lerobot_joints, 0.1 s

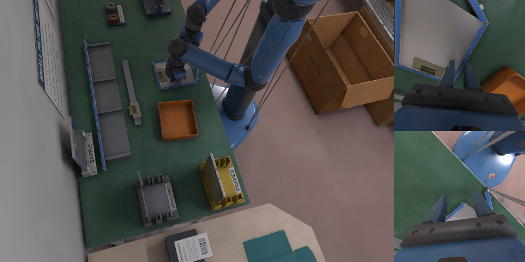R joints -40 -33 128 -3 -95 -8, 205 -123 32, 4 -3 -100, -74 67 -5, 60. L joints -36 -8 110 0 -103 47, 326 34 30, 0 0 -100, -18 98 0, 24. Torso joints 702. Base. Camera 600 696 1082, -24 -35 -90, -93 35 12
{"right_j1.pos": -40.2, "right_j2.pos": -33.0, "right_j3.pos": 128.4, "right_j4.pos": -2.7, "right_j5.pos": -94.7, "right_j6.pos": -8.0, "right_grip.pos": 64, "left_j1.pos": -36.4, "left_j2.pos": -7.6, "left_j3.pos": 109.9, "left_j4.pos": 0.1, "left_j5.pos": -102.5, "left_j6.pos": 47.1, "left_grip.pos": 26, "t1.pos": 702.2, "forward.pos": 0.0, "left.pos": 0.0, "turn_left.pos": 0.0}

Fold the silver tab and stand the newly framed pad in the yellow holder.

{"right_j1.pos": -52.4, "right_j2.pos": -35.9, "right_j3.pos": 129.2, "right_j4.pos": -2.7, "right_j5.pos": -92.7, "right_j6.pos": -7.4, "right_grip.pos": 64, "left_j1.pos": -33.7, "left_j2.pos": -4.3, "left_j3.pos": 106.6, "left_j4.pos": -0.1, "left_j5.pos": -102.4, "left_j6.pos": 32.7, "left_grip.pos": 26, "t1.pos": 702.2, "forward.pos": 0.1, "left.pos": 0.1, "turn_left.pos": 0.0}
